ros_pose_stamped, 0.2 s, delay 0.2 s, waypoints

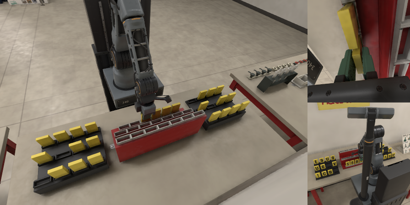R 349 2 78, 1 0 -100, 100 -4 1, 16. Base. Camera 730 -173 658, -57 32 -76, 42 91 6
pose: {position: {x: 0.3490, y: 0.0023, z: 0.0784}, orientation: {x: 0.720, y: 0.694, z: 0.003, w: 0.002}}
gripper: {position: 0.0163}
base: {forward: 0.0000, left: 0.0000, turn_left: 0.000}

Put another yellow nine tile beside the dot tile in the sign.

pose: {position: {x: 0.3492, y: 0.0024, z: 0.0858}, orientation: {x: 0.720, y: 0.694, z: 0.005, w: -0.001}}
gripper: {position: 0.0321}
